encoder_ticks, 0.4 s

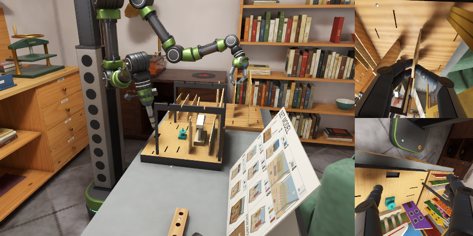R joints 48 -7 125 7 -106 -151, 315 -378 126, -1 56 -83, -35 77 53, 126, tips 0 -75 145, 12 74 146, -12 74 146. L joints -5 28 82 18 -75 -167, 664 77 156, -14 -40 -91, 99 -6 -13, 0, tips 0 8 144, 12 -6 146, -12 -7 146. Torso joints 658. Base. Camera 654 -1402 529, -20 91 -38, 98 21 0
2589,1965,3476,2130,837,325,126,0,-75,145,12,74,146,-12,74,146,1989,2369,2981,2249,1195,147,0,0,8,144,12,-6,146,-12,-7,146,658,0,0,2048

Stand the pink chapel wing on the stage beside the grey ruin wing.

2590,1964,3476,2130,837,325,126,0,-75,145,12,74,146,-12,74,147,1959,2392,3090,2216,1072,211,0,0,-17,129,12,15,134,-12,13,135,658,0,0,2048
